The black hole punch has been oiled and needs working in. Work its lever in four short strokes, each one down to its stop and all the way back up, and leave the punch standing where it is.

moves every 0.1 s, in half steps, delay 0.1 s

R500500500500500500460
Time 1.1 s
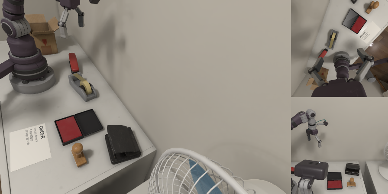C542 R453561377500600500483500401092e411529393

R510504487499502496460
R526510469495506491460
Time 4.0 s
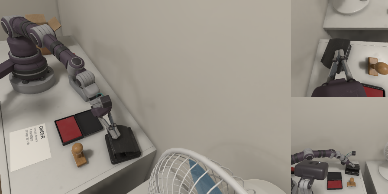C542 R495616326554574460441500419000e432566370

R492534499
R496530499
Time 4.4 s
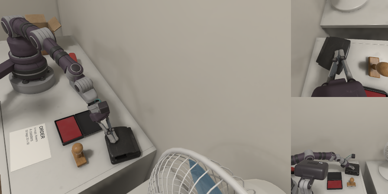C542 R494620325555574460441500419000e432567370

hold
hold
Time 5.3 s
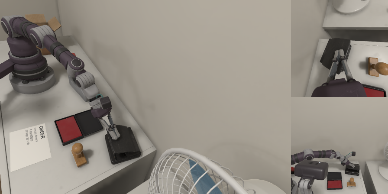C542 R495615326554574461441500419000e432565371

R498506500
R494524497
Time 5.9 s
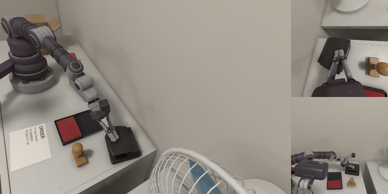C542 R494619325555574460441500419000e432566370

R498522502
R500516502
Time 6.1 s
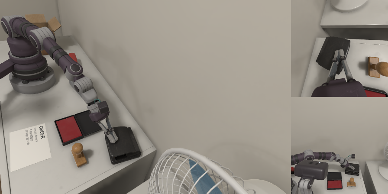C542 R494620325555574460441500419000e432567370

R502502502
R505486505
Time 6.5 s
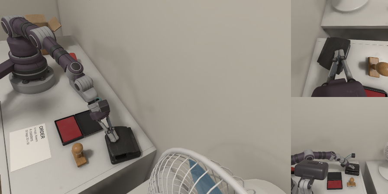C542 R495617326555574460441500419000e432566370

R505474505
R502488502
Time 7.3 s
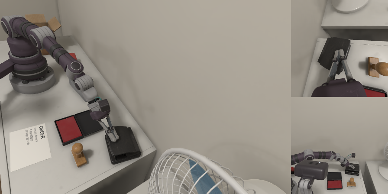C542 R494619325555574460441500419000e432566370

R498522502
R500516502
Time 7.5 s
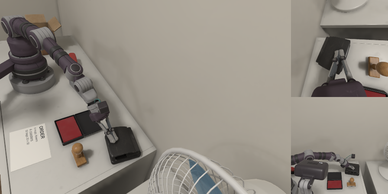C542 R494620325555574460441500419000e432567370

R502502502
R505486505
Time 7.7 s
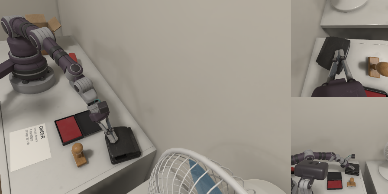C542 R494620325555574460441500419000e432567370

R507470505
R509466505
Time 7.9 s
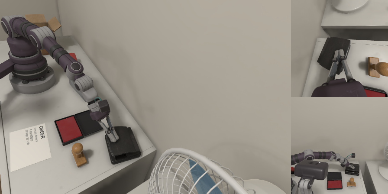C542 R495617326555574460441500419000e432566370

R508474503
R504488503
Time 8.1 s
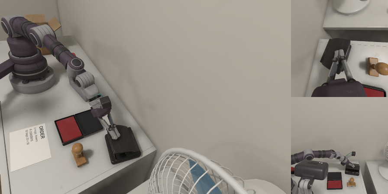C542 R495614326554574461441500419000e432565371

R498508500
R492524497
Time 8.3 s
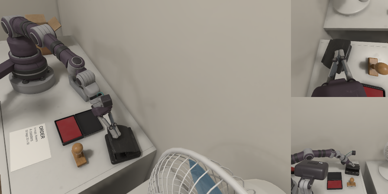C542 R496614326554574461441500419000e433565371

R490534497
R490536497
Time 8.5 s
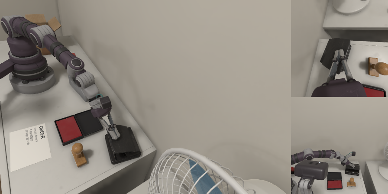C542 R495617326554574460441500419000e432566370

R494534499
R496528499
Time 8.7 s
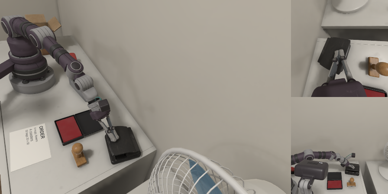C542 R494619325555574460441500419000e432566370

R500522502
R500520502
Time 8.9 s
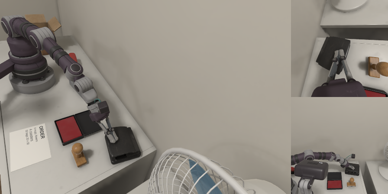C542 R494620325555574460441500419000e432567370

hold
hold
R504502503
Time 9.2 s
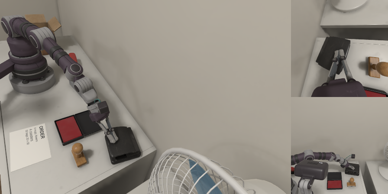C542 R494620325555573460441500419000e432567370

R507484505
R509462505
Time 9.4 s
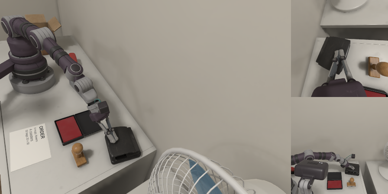C542 R494618325554574460441500419000e432566370

R509450507502500500540
R499440510502500500540
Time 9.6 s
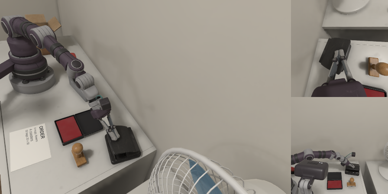C542 R495615326554574461441500419000e432565371

R488430513500500500540
R480422516500500500540
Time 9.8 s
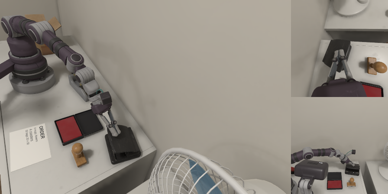C542 R495609327554574461441500419005e431560372

R476418517500500500540
R476422517500500500540
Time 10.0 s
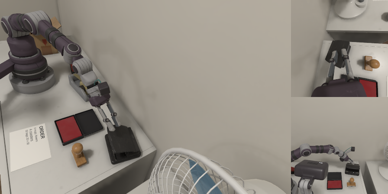C542 R493602329554574461441500419021e429553373

R478430517500500500540
R482446514500500500540
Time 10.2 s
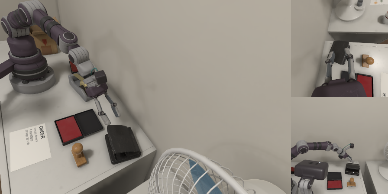C542 R490595330554574461441500419039e427548375

R487460508500500500540
R493478505500500500540
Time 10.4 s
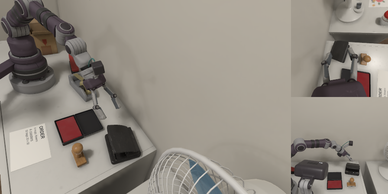C542 R489591331554574461441500419057e425545376

R498490502500500500535
hold
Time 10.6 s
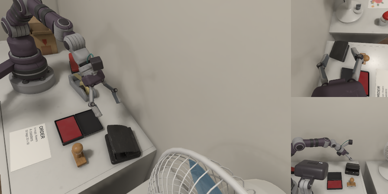C542 R489590331554574461441500419075e425544376

hold
hold
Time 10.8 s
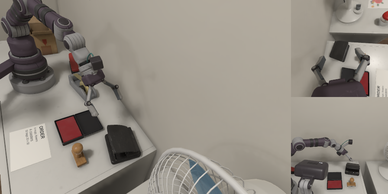C542 R489590331554574461441500419091e425544376

hold
hold
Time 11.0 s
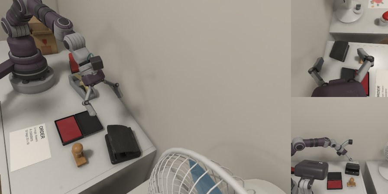C542 R489590331554574461441500419092e425544376

hold
hold
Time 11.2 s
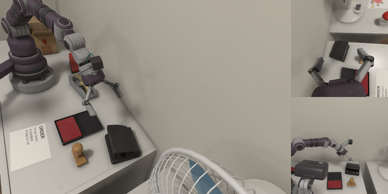C542 R489590331554574461441500419092e425544376

hold
hold
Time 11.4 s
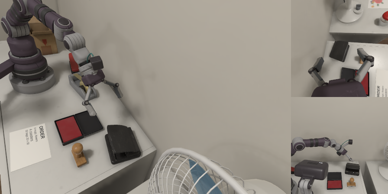C542 R489590331554574461441500419092e425544376

hold
hold
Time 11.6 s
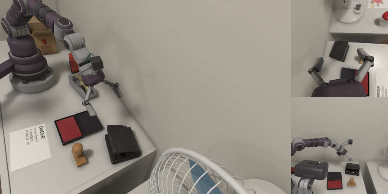C542 R489590331554574461441500419092e425544376

done
